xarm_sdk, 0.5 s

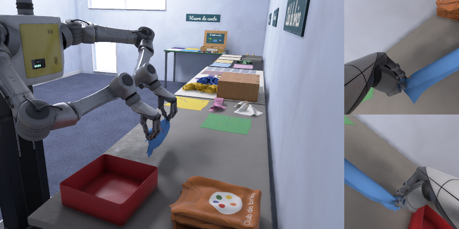R 636 -18 136, 1 0 -100, 100 6 1, 0, tips 17 39 135, 27 54 136, 5 57 136, -11 51 132. L 623 211 137, 1 0 -100, -100 -6 -1, 0, tips 18 -49 132, 25 -63 136, 7 -59 135, -11 -55 131. Base. Camera 1042 -972 586, -30 90 -33, 95 32 3
right.set_servo_cartesian([635.6, -17.7, 136.1, 179.6, 0.1, 93.3])
right.set_gripper_position(4)
right.move_thumb(16.5, 38.9, 135.3)
right.move_index(26.6, 53.7, 135.6)
right.move_middle(5.4, 57.3, 136.0)
right.move_ring(-11.4, 51.4, 131.5)
left.set_servo_cartesian([622.7, 210.6, 136.8, -179.4, 0.0, -86.6])
left.set_gripper_position(0)
left.move_thumb(18.4, -48.6, 132.3)
left.move_index(25.3, -62.7, 136.0)
left.move_middle(6.5, -59.2, 135.2)
left.move_ring(-11.0, -54.6, 131.3)
base.move(0.0, 0.0, 0.0)

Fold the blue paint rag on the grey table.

right.set_servo_cartesian([678.6, -17.5, 110.0, 179.2, 0.0, 93.3])
right.set_gripper_position(0)
right.move_thumb(21.5, 75.4, 119.0)
right.move_index(19.5, 34.6, 126.6)
right.move_middle(6.2, 45.5, 130.4)
right.move_ring(-11.4, 51.7, 131.5)
left.set_servo_cartesian([665.5, 211.1, 109.8, -179.1, 0.0, -86.6])
left.move_thumb(21.4, -73.4, 119.2)
left.move_index(21.6, -42.7, 127.4)
left.move_middle(6.0, -50.0, 130.9)
base.move(0.0, -0.1, 0.0)
